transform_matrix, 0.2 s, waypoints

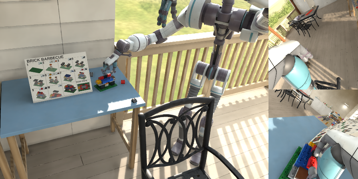R 442 -664 869, 16 -7 -98, 94 -29 18, 21, tips 24 28 134, 26 84 134, 9 55 81. L 683 -127 1478, 0 0 -100, -100 0 0, 119, tips 21 14 152, 30 -130 154, 6 -130 154. Base. Camera 1707 310 1803, -72 -41 -56, -53 84 7
right matrix: 0.302 0.939 0.165 0.442 0.953 -0.295 -0.067 -0.664 -0.015 0.177 -0.984 0.869; gripper: 0.021; thumb: 0.024 0.028 0.134; index: 0.026 0.084 0.134; middle: 0.009 0.055 0.081
left matrix: 0.000 -1.000 0.000 0.683 -1.000 0.000 -0.004 -0.127 0.004 0.000 -1.000 1.478; gripper: 0.119; thumb: 0.021 0.014 0.152; index: 0.030 -0.130 0.154; middle: 0.006 -0.130 0.154
base: 0.000 0.000 0.000

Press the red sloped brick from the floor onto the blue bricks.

right matrix: 0.294 0.940 0.171 0.442 0.956 -0.289 -0.054 -0.664 -0.002 0.179 -0.984 0.872; gripper: 0.023; thumb: 0.024 0.027 0.134; index: 0.025 0.088 0.135; middle: 0.009 0.054 0.082
left matrix: 0.000 -1.000 0.000 0.683 -1.000 0.000 0.000 -0.128 0.000 0.000 -1.000 1.478
